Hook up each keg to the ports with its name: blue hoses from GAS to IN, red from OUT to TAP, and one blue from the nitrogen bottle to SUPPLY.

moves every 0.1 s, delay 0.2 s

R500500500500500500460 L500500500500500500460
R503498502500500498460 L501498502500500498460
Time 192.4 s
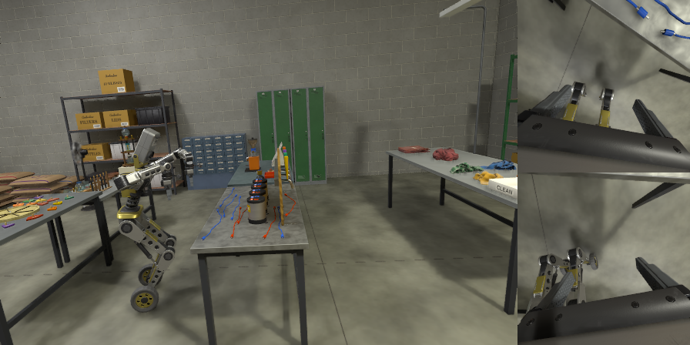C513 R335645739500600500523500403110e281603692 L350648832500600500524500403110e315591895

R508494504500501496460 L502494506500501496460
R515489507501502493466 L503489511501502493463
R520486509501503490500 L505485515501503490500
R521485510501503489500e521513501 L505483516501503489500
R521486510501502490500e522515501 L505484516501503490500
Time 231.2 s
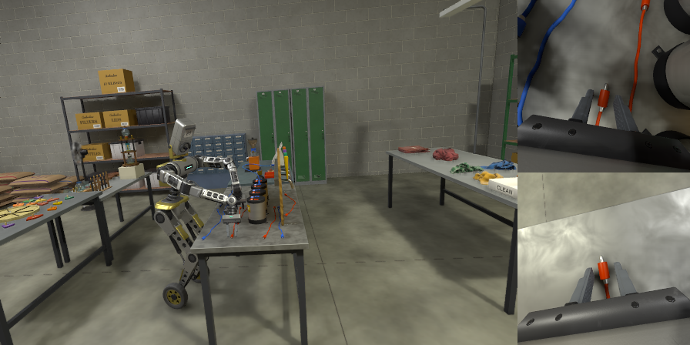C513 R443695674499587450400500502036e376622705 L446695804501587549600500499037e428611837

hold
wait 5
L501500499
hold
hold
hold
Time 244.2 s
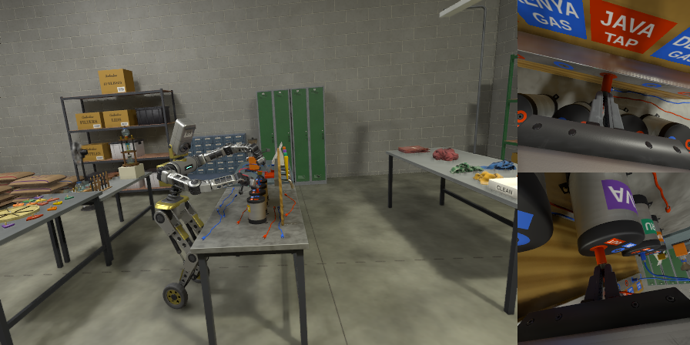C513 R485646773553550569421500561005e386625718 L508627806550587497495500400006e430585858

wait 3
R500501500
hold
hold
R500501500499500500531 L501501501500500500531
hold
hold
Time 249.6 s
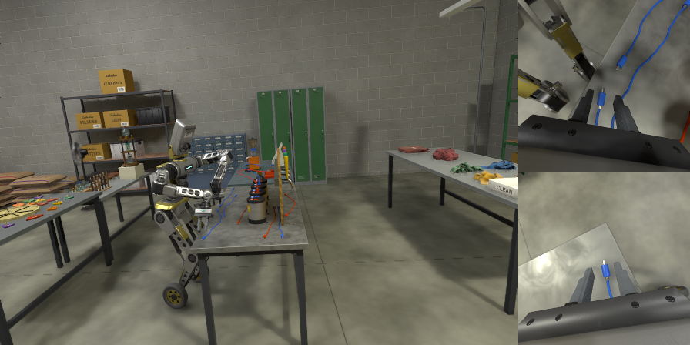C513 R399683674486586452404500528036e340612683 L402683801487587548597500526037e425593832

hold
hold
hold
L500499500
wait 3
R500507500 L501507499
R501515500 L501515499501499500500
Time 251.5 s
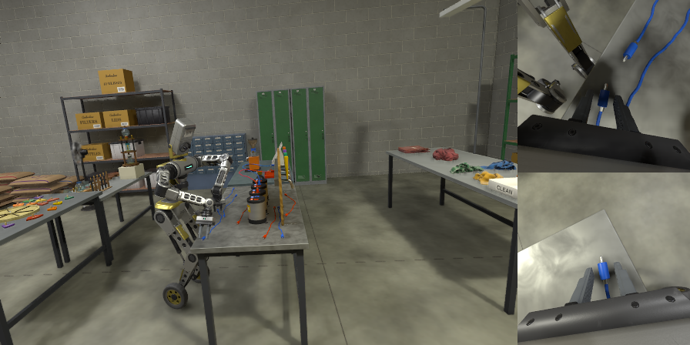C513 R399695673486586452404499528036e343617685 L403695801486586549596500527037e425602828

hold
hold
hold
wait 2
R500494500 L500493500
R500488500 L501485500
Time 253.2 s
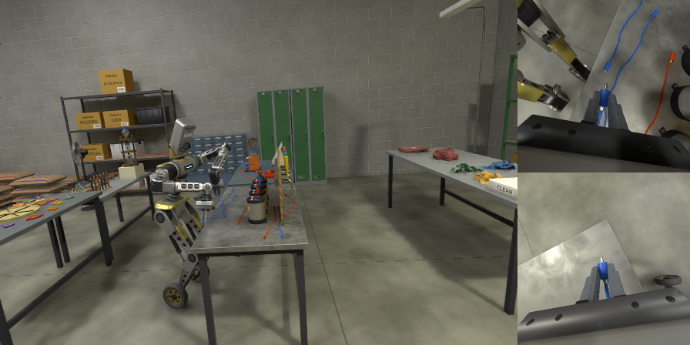C513 R402670679490591461404502529015e338609683 L406660800497588548599497511015e423579836

R511473514513503493500 L507462498498517498500e492478512
R513475516513503493500 L507462498498517497500
R517477519512502493500 L508462498498518497500
R519480520512502494500 L510462497498518497500
R522483521513503494500 L513464496497517497500
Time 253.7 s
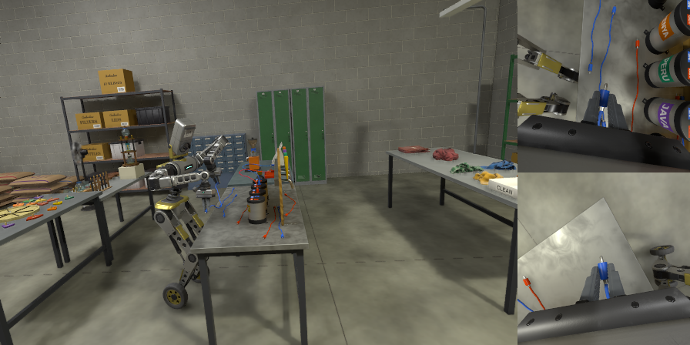C513 R407654687500599485407505536015e336605682 L409639799518589541597491477015e418565842

R524486522513503493500 L516465496497517497500
R524489522513503493500 L522468496498518497500
R525491522513503493500 L526471494498518497500
R526494522513503493500 L531476494498518497500e500497517
R526496523513503493500 L534481494498518497500
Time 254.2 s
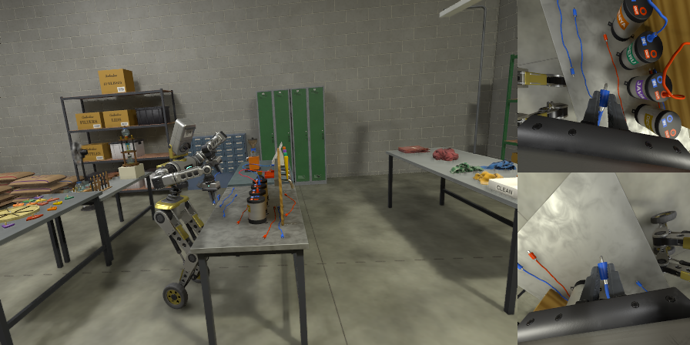C513 R421645700513598512410507543015e344604684 L419617797536589526581484443015e415559853

R527497523513502493500 L537487493497517497500
R527498522513502493500 L539492492497517497500
R527499522513503493500e512503503 L540496493498518497500
R527499521513503493500 L539499493498518497500
R527498521513503493500 L539501493497518497500
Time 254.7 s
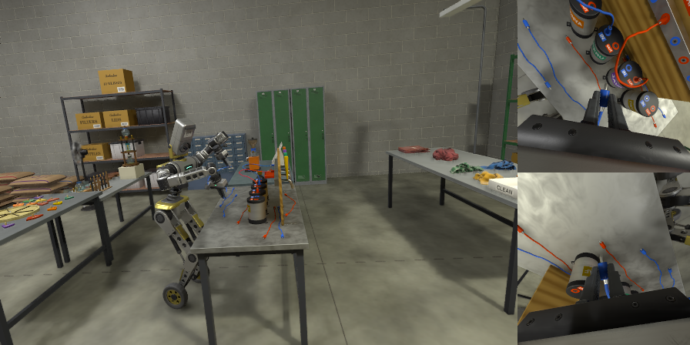C513 R434643711525591533412507548015e350607686 L437609794546588510559478423015e417561860

R527499522513503493500 L539502493497518496500
R527499521513503493500 L538502493497518496500
R527499521513503493500 L538502492497518497500
R528499521512503493500 L539502492497518497500e507514508
R528499520512503493500 L541501493498517497500
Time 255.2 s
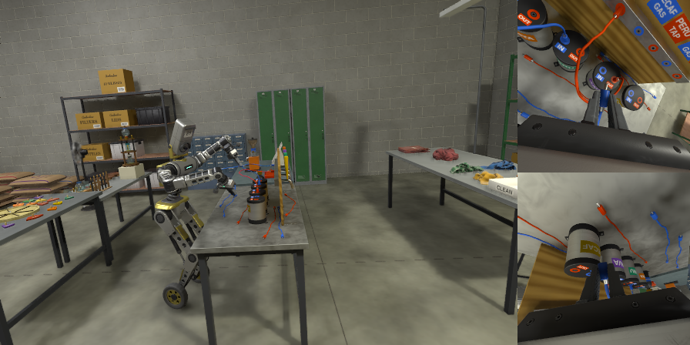C513 R449642724538576552416504554015e357611689 L459609791551585489528471409015e422569868

R529499521513503493500 L545501493498515497500
R531500521512503493500 L549503492498512498500
R533500521510502495500 L550507492499507498500
R533501521507502496500 L549511493500503499500
R530503518 L541519495
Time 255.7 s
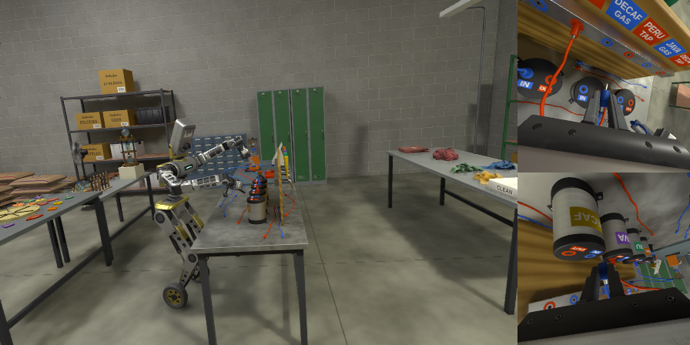C513 R466642737550555567420501560015e369619698 L486611787549582470498466406015e428580865

R527504515 L530527496
R522502512500500500500 L519529497
R518502509 L510527499
R514502506 L505521500
R510502505 L503515500
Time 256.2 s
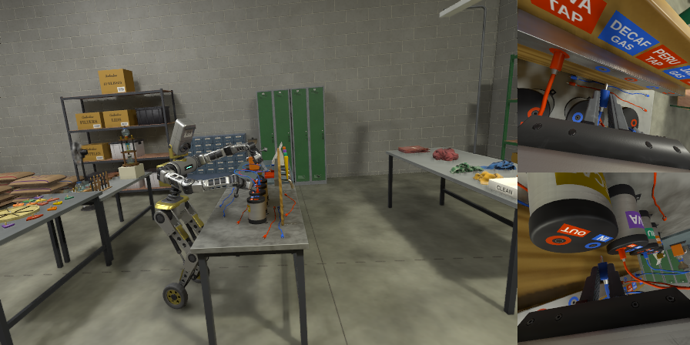C513 R481643746552550569420499561015e381620710 L504624785549582469496466406015e431589856

R505501502 L501508500
hold
hold
hold
hold
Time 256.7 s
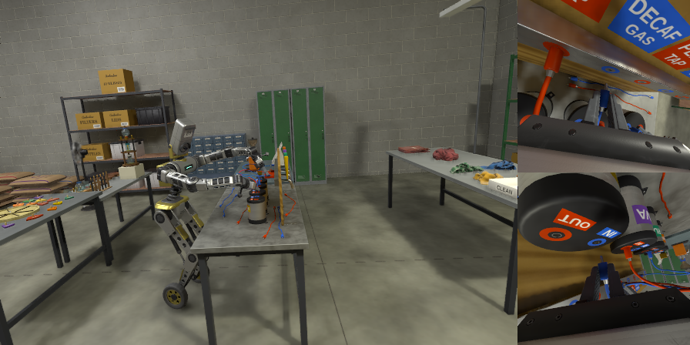C513 R485644748552550569420500561015e384619714 L505629785549582469496466406015e431591856

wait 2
R497503496 L503496501
R495507493 L507493502
R495508494 L508494501
R497508497 L508497501500500499500
R499508499500500499500 L508499500
R500507500 L507499500
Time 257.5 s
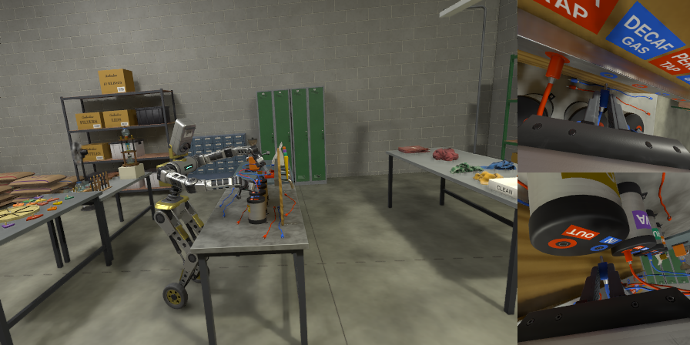C513 R483647745552550569420500561015e382621712 L508627786549582469496466406015e431591854

R500506500 L506500499
R500506500 L505500500
R500507500500500501500 L506500500
R500509500499500501500 L508499501500500499500
R500512500498500502500 L510500501500499498500
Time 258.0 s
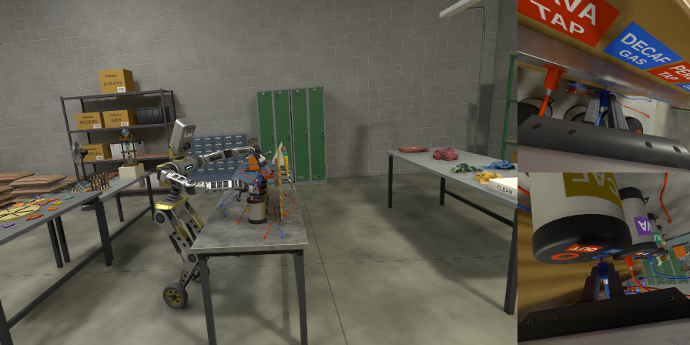C513 R483650745553549569421500561015e382623712 L511627786549581469496466406015e430592850

R499515500 L511501502
hold
R500513500498500503500
hold
hold
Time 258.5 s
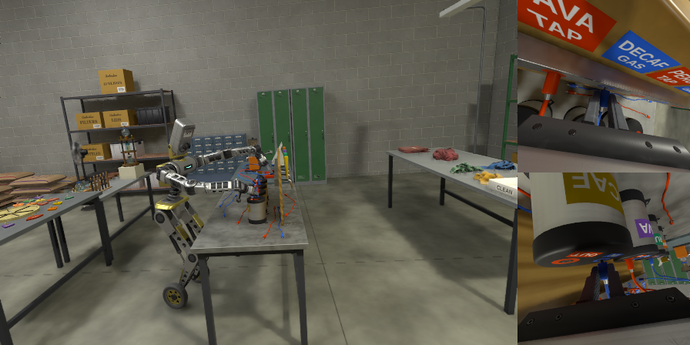C513 R483651745554549568421501561015e382623712 L512626786549581469496467406015e430592847

R502502500500500500500 L502502499500500500500
hold
hold
R502502500
R501501500500500500500 L501501500
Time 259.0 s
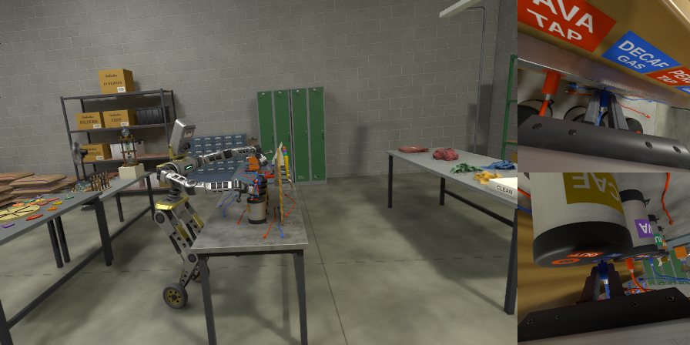C513 R483651745553550568421501561015e382623712 L512626786549581469496467406015e430592848

hold
hold
hold
R500500500 L500500500
hold
hold
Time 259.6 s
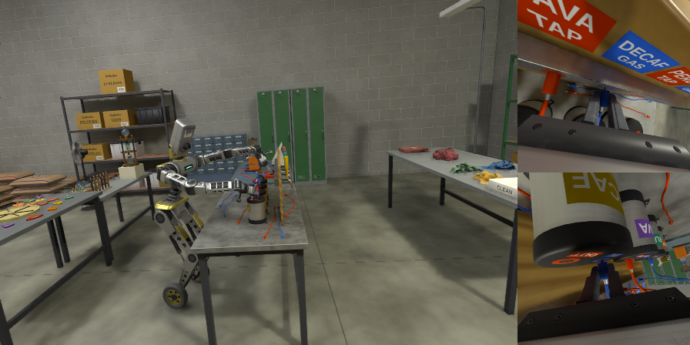C513 R483651745553550568421501561015e382623712 L512627786549581469496466406015e430592848

hold
R500500500500500500510 L500500500500500500510
R500500500500500500508 L500500500500500500508
hold
hold
hold
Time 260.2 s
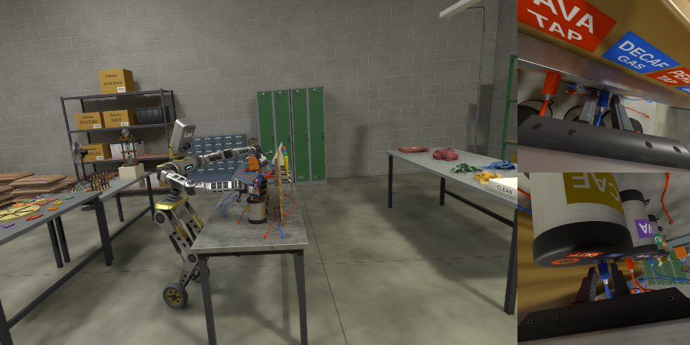C513 R483651745553550568421501561023e382623712 L512626786549581469496466406023e430592848

R501500501500500501500 L499501500
R501499501499500502500 L498502501500499499500
R501492502 L492502501
R501484502501500500500 L485502500499500500500
R501483502 L485501499
R501487502501500499500 L489501500
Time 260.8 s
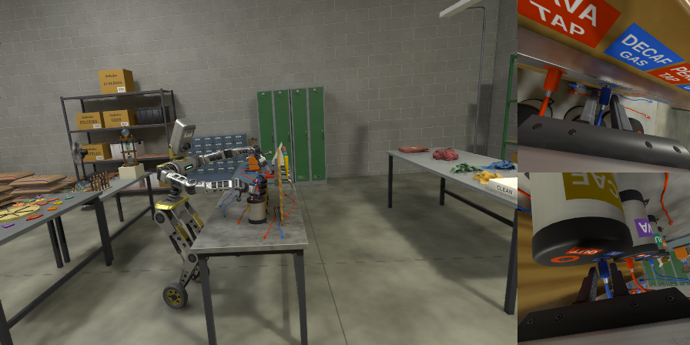C513 R483649746552551568421500561023e382621712 L509627786550581469496466406023e431591854

R501494501 L494501499
L498501500
R500500500
hold
hold
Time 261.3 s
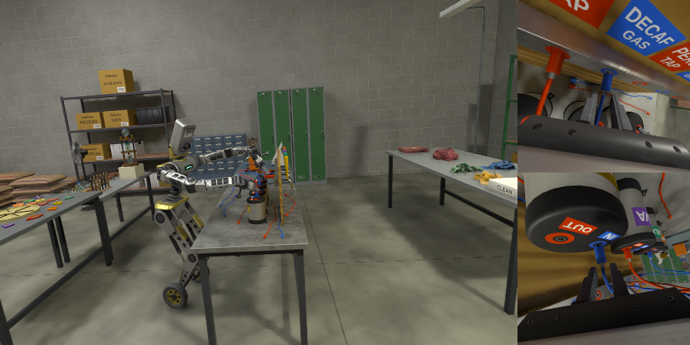C513 R484644746553550569421500561023e383620712 L505628785550581468496466406023e431591857

R500500499500500500486 L500500500501500501486
hold
R500500500
hold
R500501500
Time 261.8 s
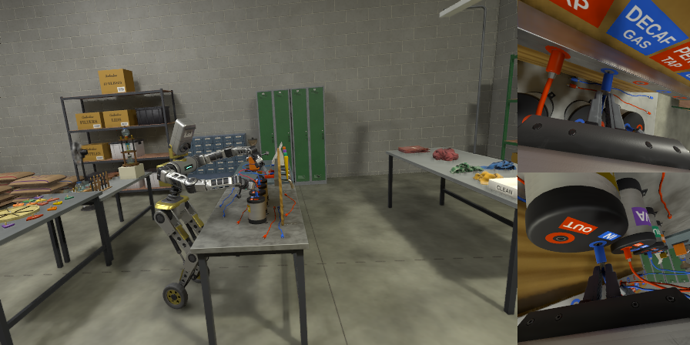C513 R484644746553550569421500561008e382620712 L505628785549582469496467406008e431591856

R500506500499500501500 L504500500499500499500
R500511500 L508500501499500498500
R499514500498500502500 L510500501500500498500
R499519499497500503500 L513500502500499498500
R500523499496499504500 L515501503500498497500
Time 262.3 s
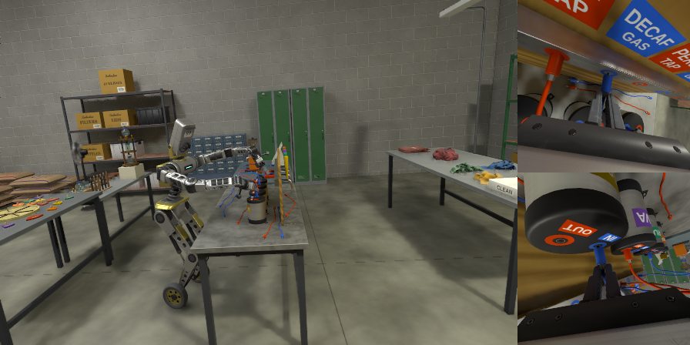C513 R483645746553550569421500561008e383620712 L506628785550581468495466406008e431591856

R500525499 L517502504
R500526499497500504500 L518503504500498497500
R499528498496500505500 L518503504500498497500
R499531498496500506500 L519502504500498496500
R499534498496500507500 L520503505
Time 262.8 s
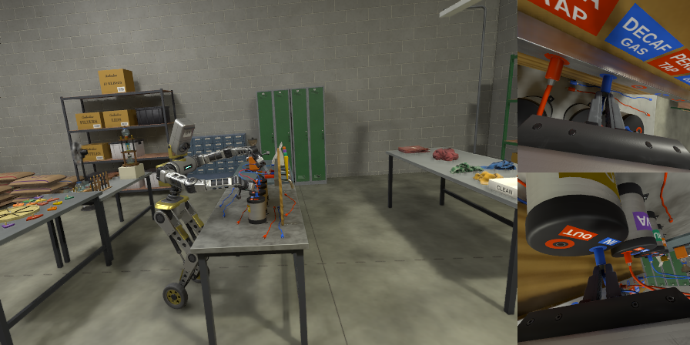C513 R483646746553551567421502561008e383621713 L507627786551580469495466406008e431592854

L521503505
L520503505
R501524499498499505500 L515504503500498498500
R502514499501499503500 L509503501500499500500
R502508499501499502500 L505503499500499501500
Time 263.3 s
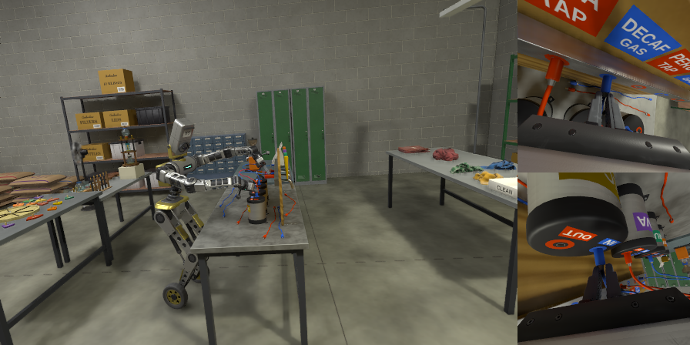C513 R483646746554551567421502561009e383621712 L507627786551580468495466406008e431592854

R501504499500500502503 L503502499500499500503
R501503499499500502503 L502501500500499499503
R501503500499500501495 L503500501500500499496
hold
R500503500499500501497 L503500500500499499497
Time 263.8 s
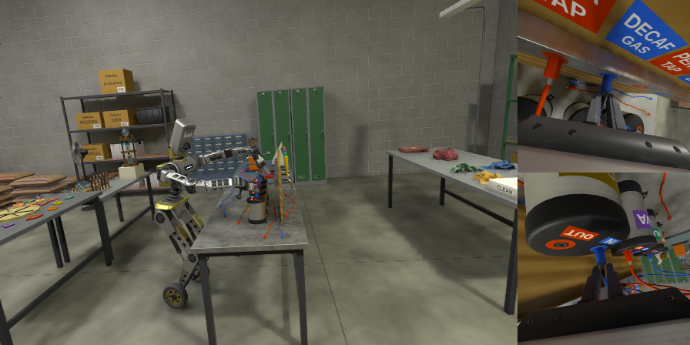C513 R484646746553550569421500561006e383621712 L507628785549581469496466406006e431591854

hold
L502499500
R500501500500500500500 L501500500500500500500
R500498500501500500500 L499500499
R500498500501500500508 L498499499499500500508
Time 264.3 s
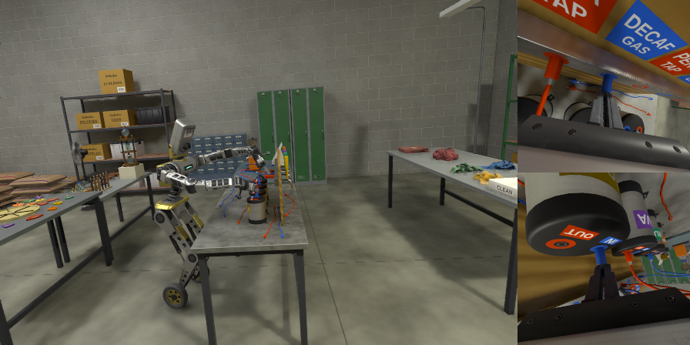C513 R484646746553550569421500561005e383621712 L507628785549581469496467406005e431591854

hold
R499499500 L500500499
R499501500499500500500 L501500499
hold
R500501500
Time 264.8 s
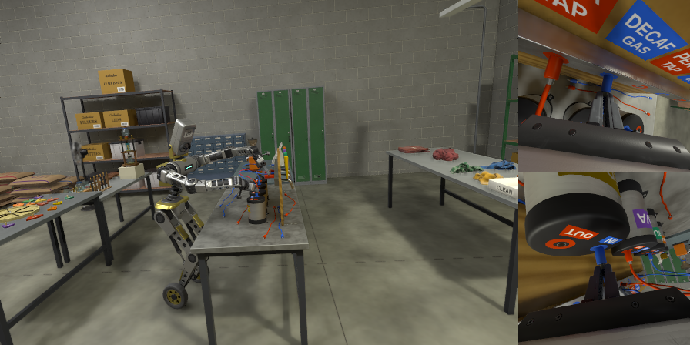C513 R484646746553550569421500561005e382621712 L507628785549581468496466406006e431591855

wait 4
R500502500
hold
hold
R499502500500500500531 L501500500500500499531
hold
hold
L500500500
